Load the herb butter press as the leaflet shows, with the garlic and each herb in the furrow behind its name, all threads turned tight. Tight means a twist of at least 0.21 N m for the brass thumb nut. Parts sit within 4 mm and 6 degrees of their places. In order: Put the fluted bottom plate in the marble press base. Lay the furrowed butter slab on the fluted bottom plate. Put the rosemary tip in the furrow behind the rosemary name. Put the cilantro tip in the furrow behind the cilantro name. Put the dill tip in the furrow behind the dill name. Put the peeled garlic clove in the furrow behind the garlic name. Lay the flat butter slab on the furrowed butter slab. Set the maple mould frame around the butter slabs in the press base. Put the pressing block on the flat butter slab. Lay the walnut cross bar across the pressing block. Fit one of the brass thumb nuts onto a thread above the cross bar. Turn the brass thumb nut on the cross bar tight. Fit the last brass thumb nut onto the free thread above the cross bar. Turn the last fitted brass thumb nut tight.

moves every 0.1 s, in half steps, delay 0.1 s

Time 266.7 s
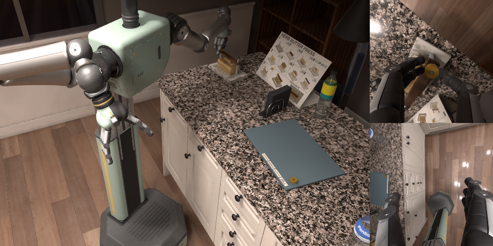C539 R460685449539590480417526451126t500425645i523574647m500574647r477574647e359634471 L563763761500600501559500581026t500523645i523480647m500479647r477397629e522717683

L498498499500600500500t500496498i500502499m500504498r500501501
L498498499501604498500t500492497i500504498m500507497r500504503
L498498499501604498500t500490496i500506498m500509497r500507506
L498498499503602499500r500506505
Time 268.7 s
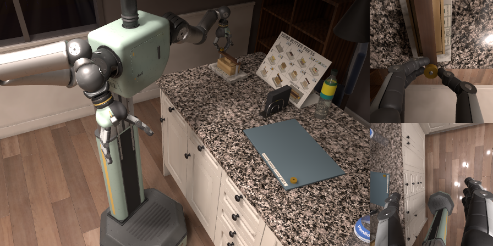C539 R459685450539590480417526451126t500425645i523574647m500574647r477574647e359634471 L562763762500600501401500484024t500521645i523487645m500480647r477413641e520705693

L503498495501602498500t500490497i500501500
L503498495501604498500
L503498495503602499500
L503498495503604499500
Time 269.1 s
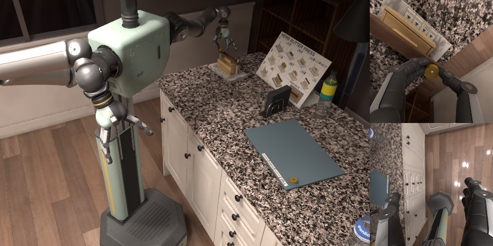C539 R459685450539590480417526451126t500425645i523574647m500574647r477574647e359634471 L562763762500600501418500557024t500522645i523488645m500481647r477413641e518697697

L503498495500606500500
L503498495500606500500
L503498495501602498500
L504498493501602498500
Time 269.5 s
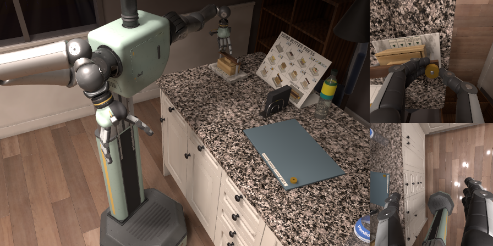C539 R459685450539590480417526451126t500425645i523574647m500574647r477574647e359634471 L562763762500600500474499597023t500523645i523488645m500481647r477413641e518692699

L504498493503604499500m500507498
L502500494503604499500
L500498496501604498500e503488502
L502498497500604500500
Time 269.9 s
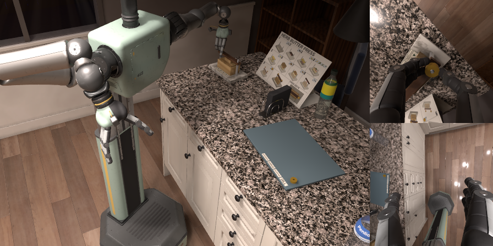C539 R459685450539590480417526451126t500425645i523574647m500574647r477574647e359634471 L562763762500600501550499586023t500522645i523488645m500482646r477413641e518688700

L502500497503604499500
L500500496503596499500m500509497
L500498496500560500500
L502498497500522500500
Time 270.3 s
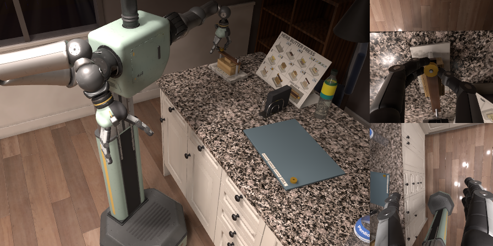C539 R459685450539590480417526451126t500425645i523574647m500574647r477574647e359635471 L562763761500600500596500528023t500521645i523488645m500480647r477413641e519685700

hold
hold
L499498497500500500500
hold
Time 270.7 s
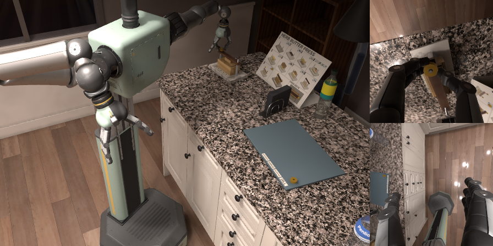C539 R459685450539590480417526451126t500425645i523574647m500574647r477574647e359635471 L562763761500600500598500518023t500520645i523488645m500479647r477413641e520684700

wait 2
Lt500493498i500501499m500510497
Lt500497499i500501500m500504499
L499498497501496498500t500501500i500499500m500499500
hold
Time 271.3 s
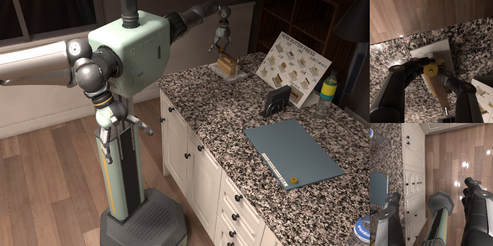C539 R459685450539590480417526451126t500425645i523574647m500574647r477574647e359635471 L562763761500600500599500517024t500520645i523488645m500479647r477413641e520684700

Lt500501500i500499500
Lt500501500i500498500m500499500
Lt500503500i500497500m500498500
Lt500506500i500491501m500494500r500496498
Lt500508500i500487501m500493499r500492494
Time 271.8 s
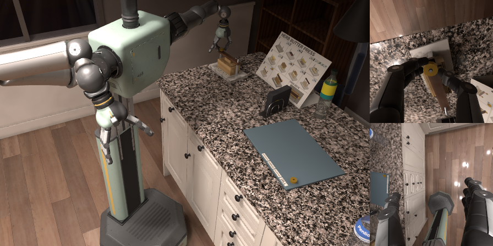C539 R460685449539590480416526451126t500425645i523574647m500574647r477574647e359634471 L562763761500600500598500518029t500523645i523484645m500476647r477413641e519685700

Lm500496499r500490492
L498498499i500493501r500492494
hold
L498498499500496500500
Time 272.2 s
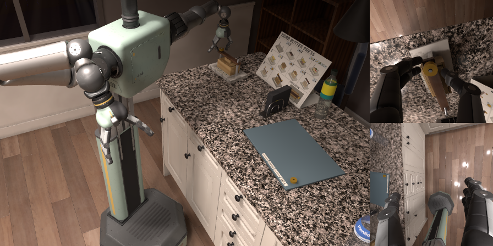C539 R460685450539590480417526451126t500425645i523574647m500574647r477574647e359634471 L562763761500600500598500518041t500530645i523473646m500471646r477406636e519685700

L498498499500460500500r500496496
L498496499500414500500r500496496
L498496499497388501500
L499496497497382501500r500494495e497514498
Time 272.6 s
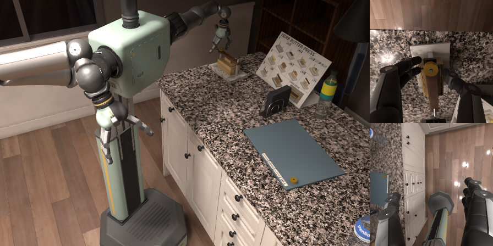C539 R460685450539590480417526451126t500425645i523574647m500574647r477574647e359634471 L562763761500600501582499557041t500530645i523472647m500471646r477403634e519686700

L499498497497382501500
L497498498499382502500r500494495
L498496499499382502500r500498498
L498498499498380499500r500499499e497526493
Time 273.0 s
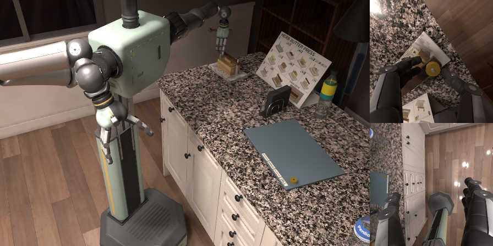C539 R460685450539590480417526451126t500425645i523574647m500574647r477574647e359634471 L562763761500600500507500600041t500530645i523472647m500471646r477398630e518689700

L498498499498384499500
L497498498497382501500r500498498
L498496499499384502500
L498498499499384502500e504534486
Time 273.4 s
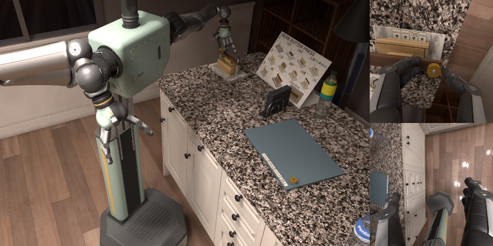C539 R460685450539590480417526451126t500425645i523574647m500574647r477574647e359635471 L562763761500600500427500569041t500530645i523472647m500471646r477399631e518694698

L498498499498380499500
L498498499498382499500
L497498501499382502500
L498500499497384501500
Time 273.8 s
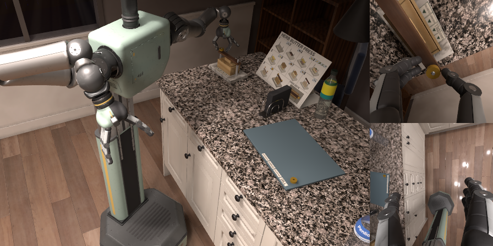C539 R460685450539590480417526451126t500425645i523574647m500574647r477574647e359635471 L563763761501600500400501497041t500530645i523472647m500471646r477399631e519701695

L498498499498382499500
L498498499500384500500
L498498499499382502500
L497498501499384502500
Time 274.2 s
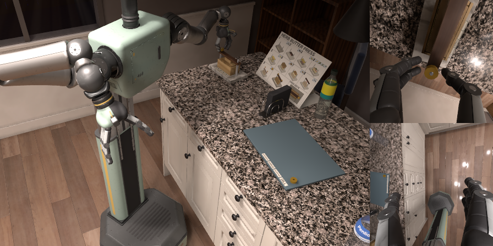C539 R460685449539590480417526451126t500425645i523574647m500574647r477574647e359635471 L562763761500600500439500421041t500530645i523472647m500471646r477399631e522710689

L497498501500384500500
L497498501500384500500e501522484
L498498499498384499500
L496498500498384499500
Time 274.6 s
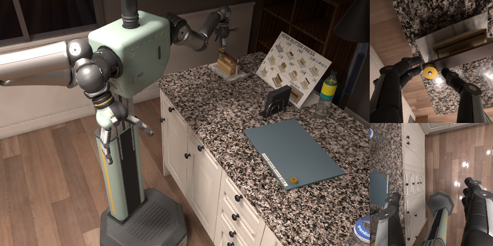C539 R460685449539590480417526451126t500425645i523574647m500574647r477574647e359635471 L563763761500600500533500406041t500530645i523472647m500471646r477399631e522717684

L497498501500382500500
L497498501499384502500
L498498499499384502500
L497498501500382500500
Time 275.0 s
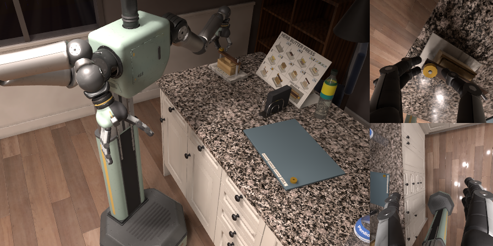C539 R460685449539590480417526451126t500425645i523574647m500574647r477574647e359635471 L562763761500600500594500466041t500530645i523472647m500471646r477399631e522719682

L497498501500382500500
L496498500498382499500
L497498498498382499500
L498498499499388502500e502494504
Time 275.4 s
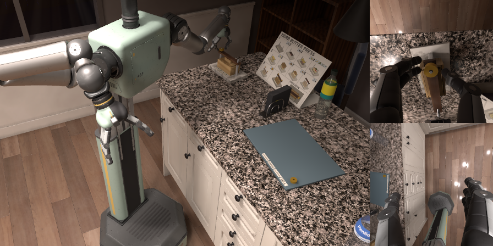C539 R460685449539590480417526451126t500425645i523574647m500574647r477574647e359635471 L562763761501600500590499543041t500530645i523472647m500471646r477399631e522719683

L498498499499422502500
L497498501500470500500
hold
hold
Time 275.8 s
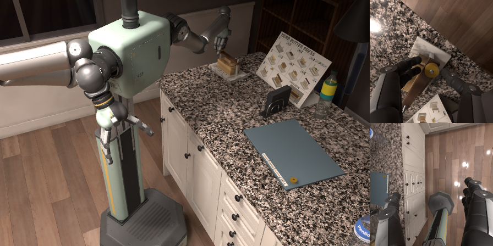C539 R460685449539590480417526451126t500425645i523574647m500574647r477574647e359635471 L562763761500600500553500585041t500530645i523472647m500471646r477399631e522718683

Lt500499500i500501500r500498498
Lt500495500i500504500m500504500
Lt500492500i500508500m500507500
L497500498500508500500t500489500i500510500m500510500
L498500499500544500500t500495500i500505500m500510500
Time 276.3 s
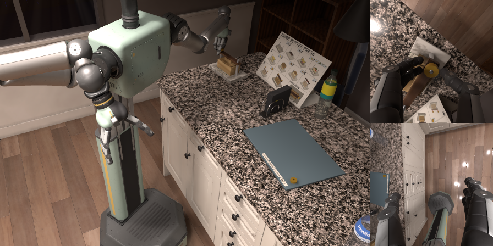C539 R460685449539590480417526451126t500425645i523574647m500574647r477574647e359635471 L562763761500600500554500584032t500525645i523477647m500476646r477400631e522718683

L498498499500584500500i500505500m500504500
L498498499501602498500t500498499i500501500m500501500
L498498499501602498500t500494498i500503499m500503499r500499499
L498498499503602499500t500490497i500505498m500506498r500502502
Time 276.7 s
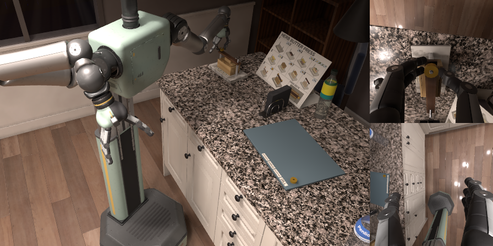C539 R460685449539590480417526451126t500425645i523574647m500574647r477574647e359635471 L562763761500600500593500537026t500522645i523482647m500479647r477400632e522719683

L498498499503602499500t500489497i500506498m500508497r500506504
L498498499500606500500m500509497r500507505
L498498499500606500500i500503499m500510497r500506505
L498498499501602498500m500511497r500507504
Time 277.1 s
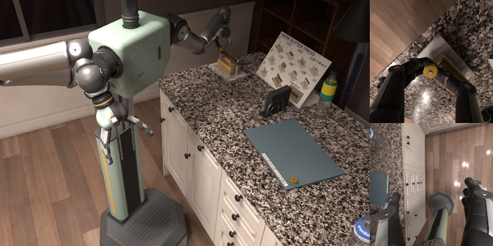C539 R460685449539590480416526451126t500425645i523574647m500574647r477574647e359635471 L562763761500600500592500460024t500520645i523488645m500478647r477407637e522719682

L498498499501602498500r500507504
L498498499503604499500r500507504
L500498500503602499500r500507504
L500498500500604500500r500507504
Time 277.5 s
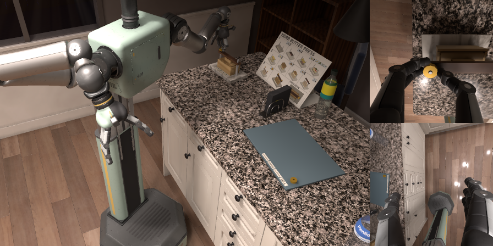C539 R460685449539590480417526451126t500425645i523574647m500574647r477574647e359635471 L562763761500600501537501407023t500519645i523489644m500478647r477415641e522718683

L500498500500604500500e500474519
L503498499501604498500
L503498499501604498500
L503498499501604498500e497468524
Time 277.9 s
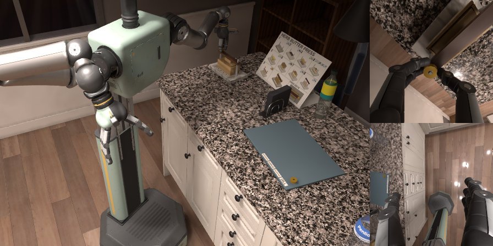C539 R459685449539590480417526451126t500425645i523574647m500574647r477574647e359635471 L562763761500600501460501408023t500520645i523489644m500478647r477420645e522714686

L504498498501604498500
L504498498502602501500
L504498498502604501500
L505498496501602498500e490456527
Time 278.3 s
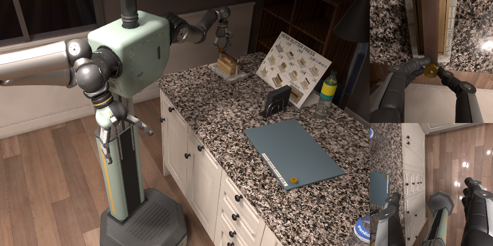C539 R459685450539590480417526451126t500425645i523574647m500574647r477574647e359635471 L562763762500600501404500473023t500520645i523489644m500479647r477420645e520705692

L503498495501604498500
L503498495500604500500
L503498495500604500500
L504498493501602498500
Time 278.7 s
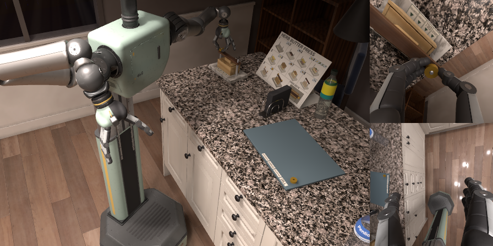C539 R459685450539590480417526451126t500425645i523574647m500574647r477574647e359635471 L562763762500600501409499542023t500521645i523489644m500480647r477420645e518698696

L504498493501602498500
L502498494501602498500t500488496m500507497r500501500
L502498494501604498500
L503500495503604499500r500501500
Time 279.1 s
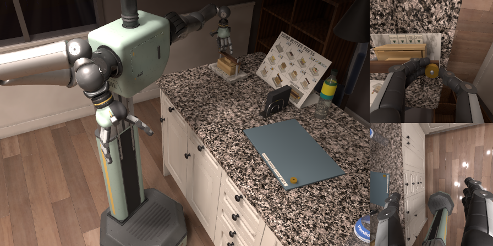C539 R459685450539590480417526451126t500425645i523574647m500574647r477574647e359635471 L562763762500600500474500596023t500523645i523489644m500481646r477421645e518691699

L503500495502604501500m500506498r500501500
L502498494500604500500e502486504
L502498494501604498500
L502500494503602499500
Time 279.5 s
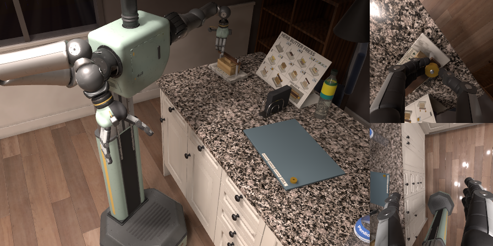C539 R459685450539590480417526451126t500425645i523574647m500574647r477574647e359635471 L562763762500600500550500586023t500522645i523489644m500481646r477423645e518688700

L500498496503604499500
L500498496501604498500m500507498
L500500496500594500500m500508498
L500498496502558501500t500490497
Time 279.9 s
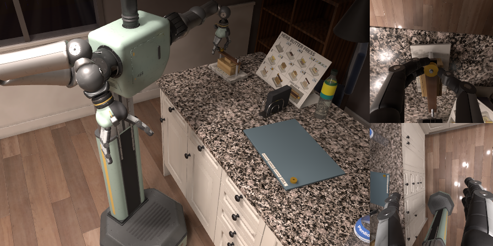C539 R459685450539590480417526451126t500425645i523574647m500574647r477574647e359635471 L562763762500600500594500535023t500520645i523489644m500480646r477423645e519685700

L499498497503522499500
Lt500491497i500501500m500510497
hold
L499498497500500500500
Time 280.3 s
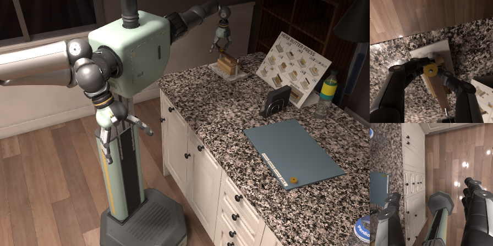C539 R460685450539590480417526451126t500425645i523574647m500574647r477574647e359635471 L562763761500600501599500517023t500520645i523488644m500479647r477423645e519685700

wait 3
Lt500493498m500509498
Lt500497499m500504499
L499498497500496500500t500501500i500499500m500499500
Le497506501
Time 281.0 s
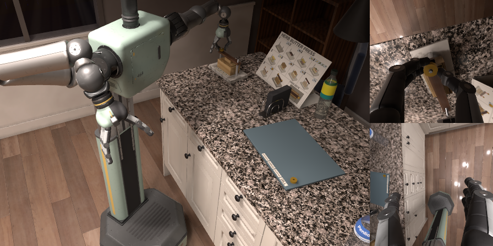C539 R459685450539590480417526451126t500425645i523574647m500574647r477574647e359635471 L562763761500600500599500516024t500520645i523488645m500479647r477423645e520684700

Lt500501500
Li500499500m500499500
Lt500502500i500497500m500498500
L498500499500498500500t500506500i500491501m500494500r500494497
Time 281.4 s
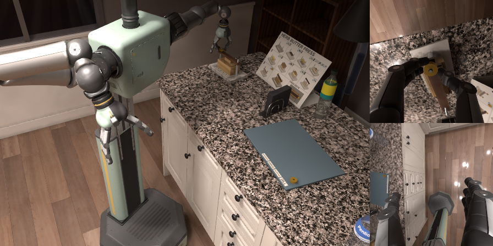C539 R460685449539590480417526451126t500425645i523574647m500574647r477574647e359635471 L562763761500600500598500517027t500521645i523487645m500477647r477423645e519685700

L498498499t500508500i500485501m500492500r500487493
Lt500507500i500488502m500495500r500486492
Li500493501m500499500r500484490
Lr500487491
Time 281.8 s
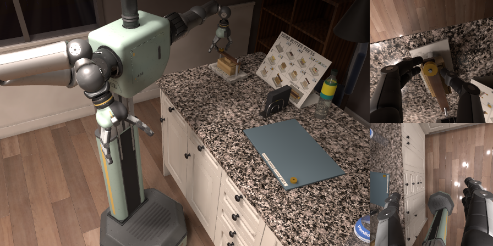C539 R460685450539590480417526451126t500425645i523574647m500574647r477574647e359635471 L562763761500600500598500518041t500529645i523473646m500470647r477410638e519685700

L498498499500496500500i500499500r500491493
L498498499500460500500i500499500r500495496e493514500
L498496499500416500500
L498498499498390499500
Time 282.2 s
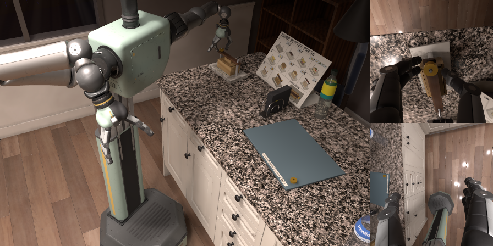C539 R460685449539590480416526451126t500425645i523574647m500574647r477574647e359635471 L562763761500600500592500538041t500530645i523472647m500471647r477398630e519686700

L498498499498384499500e495520497
L497498498497386501500
L499496497497384501500
L498496499499386502500
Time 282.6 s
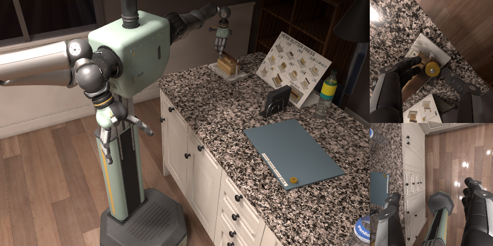C539 R460685450539590480417526451126t500425645i523574647m500574647r477574647e359635471 L562763761500600500519500598041t500530645i523472647m500471647r477398630e518690699

L498498499499386502500e498528492
L498498499498386499500
L498498499498386499500
L497498498497384501500
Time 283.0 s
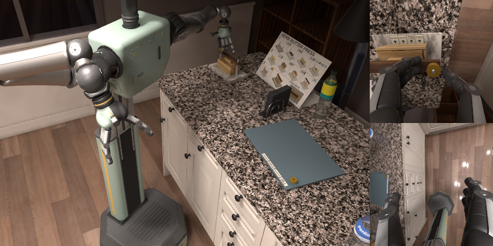C539 R460685450539590480417526451126t500425645i523574647m500574647r477574647e359635471 L562763761500600501438500579041t500530645i523472647m500471647r477398630e518696697

L498498499497384501500
L498496499499386502500e511542476
L498498499499384502500
L498500499500384500500
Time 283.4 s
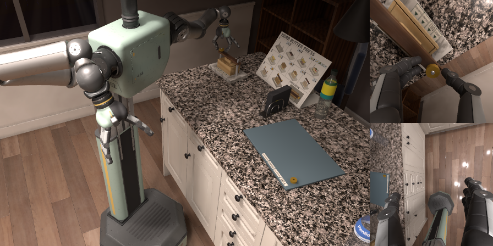C539 R460685450539590480416526451126t500425645i523574647m500574647r477574647e359635471 L562763761500600500401500514041t500530645i523472647m500471647r477398630e520702694

L498498499500386500500
L498498499498388499500
L497498501498384499500
L497498501500384500500
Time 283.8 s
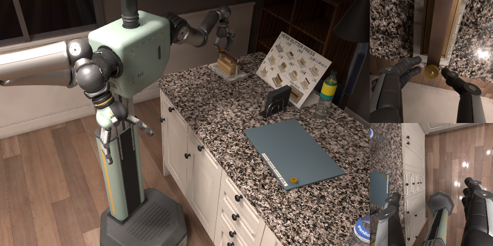C539 R460685449539590480417526451126t500425645i523574647m500574647r477574647e359635471 L562763761500600500426500433041t500530645i523472647m500471647r477398630e522711688

L497498501499384502500
L497498501499386502500
L498498499500388500500
L498498499500386500500
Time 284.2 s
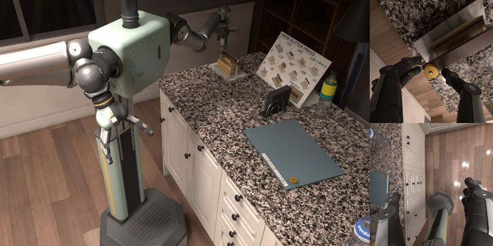C539 R460685449539590480417526451126t500425645i523574647m500574647r477574647e359635471 L562763761500600500515500401041t500530645i523472647m500471647r477398630e522718683

L496498500498388499500
L497498501500386500500
L497498501500390500500
L497498501500426500500
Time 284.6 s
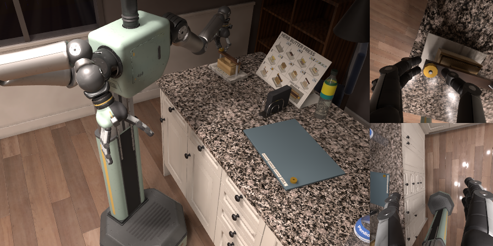C539 R460685449539590480417526451126t500425645i523574647m500574647r477574647e359635471 L562763761500600500585500447041t500530645i523472647m500471647r477398630e522719682

L498498499500470500500
hold
hold
L496502500t500498500i500501500m500502500
